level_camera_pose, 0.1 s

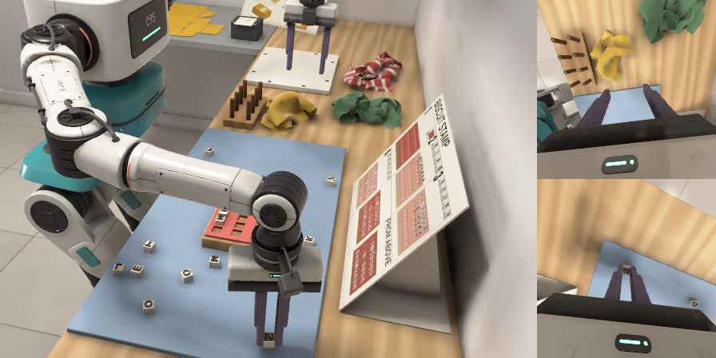R 34 622 505, 0 100 0, -100 0 -3, 17. L 124 461 1260, 0 100 0, 98 0 -21, 77. Base. Camera 664, 3 55 84, 100 -5 0
R509655376500600500400500497017 L531615565500600500598500479077 B500500500

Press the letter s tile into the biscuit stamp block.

R508649378500600500400500497000
